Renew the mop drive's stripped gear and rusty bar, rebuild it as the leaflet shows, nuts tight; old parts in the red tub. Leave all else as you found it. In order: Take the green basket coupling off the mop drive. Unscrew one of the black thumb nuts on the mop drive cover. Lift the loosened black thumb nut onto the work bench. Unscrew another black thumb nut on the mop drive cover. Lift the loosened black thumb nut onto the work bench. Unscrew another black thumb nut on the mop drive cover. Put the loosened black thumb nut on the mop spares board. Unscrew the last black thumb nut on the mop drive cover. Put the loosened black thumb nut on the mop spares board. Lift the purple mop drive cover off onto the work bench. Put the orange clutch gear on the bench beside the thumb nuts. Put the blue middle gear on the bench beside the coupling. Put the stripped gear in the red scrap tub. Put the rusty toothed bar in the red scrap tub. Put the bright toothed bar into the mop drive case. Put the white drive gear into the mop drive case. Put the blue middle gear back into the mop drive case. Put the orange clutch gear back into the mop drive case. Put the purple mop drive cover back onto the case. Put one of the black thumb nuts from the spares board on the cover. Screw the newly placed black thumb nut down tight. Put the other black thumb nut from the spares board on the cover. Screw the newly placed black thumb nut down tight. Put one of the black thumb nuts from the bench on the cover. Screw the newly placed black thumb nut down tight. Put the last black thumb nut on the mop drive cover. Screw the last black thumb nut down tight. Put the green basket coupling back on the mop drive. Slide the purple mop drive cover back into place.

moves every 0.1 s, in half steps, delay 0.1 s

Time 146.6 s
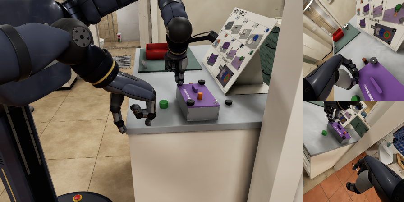C526 R487568358500600500590500543027t515517624i515575625m506543574r490541566l479539559e412517286 L520580449500600500500500400016t516469624i524439626m506438625r490457556l478458550e500497491

L492492505t502481494i498512496m500507497
hold
L498494502
hold
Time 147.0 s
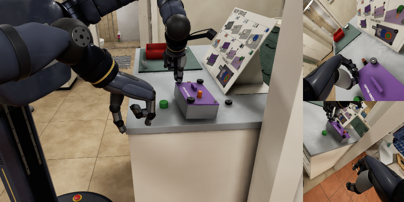C526 R486568358500600500590500543027t515517624i515575625m506543574r490541566l479539559e412517286 L519579450500600500500500400016t516469624i525439626m506439625r490457556l478458550e500497492

hold
hold
hold
L504498496
L507502493
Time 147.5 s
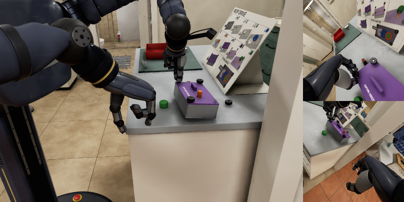C526 R486568358500600500590500543027t515517624i515575625m506543574r490541566l479539559e412517286 L519578450500600500500500400016t515469624i525439626m506438625r490457556l478458550e500496493

L505508494i497513495
L502510496
L500510500
L498506500
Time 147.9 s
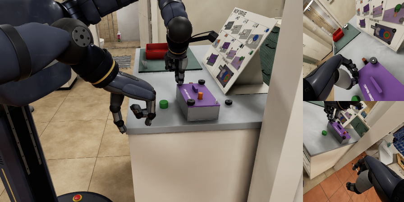C526 R486568358500600500590500543027t515517624i515575625m506543574r490541566l479539559e412517286 L520581449500600500499500400016t515469624i524439626m506438625r490457556l478458550e501498491

L498502500
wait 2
L500500500t502490497i499506498m500504498
Lt500501500i500501500m500501500
L500500500500504500500t500502500i500499500m500498500
L500500500500514500500t500503500i500497500m500497500
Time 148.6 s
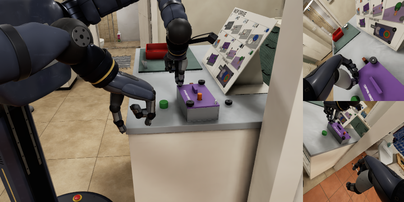C526 R486568358500600500590500543027t515517624i515575625m506543574r490541566l479539559e412517286 L519581449500600500499500400018t515471624i525438626m506438625r490457556l478458550e501498491

L500500500500548500500t500503500i500496500m500496500e491486511
L500500500500586500500t500506500i500491500m500493500r500501502l500501501
L496500500500604500500t500504500i499493500r500502506l501502505e483516564
L496500502500606500500r500501504l500502504e479544588
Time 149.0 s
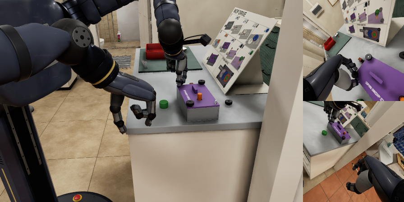C526 R486568358500600500590500543027t515517624i515575625m506543574r490541566l479539559e412517286 L520581449499600500454500411029t515475624i525432626m506432625r490458557l478459551e498498498

L498500502498606500500i499499500r500503504l501502506e466556601
L500500500498606500500r500501505e450562617
L498500500498606498500l501501504e432570620
L498500502500606498500
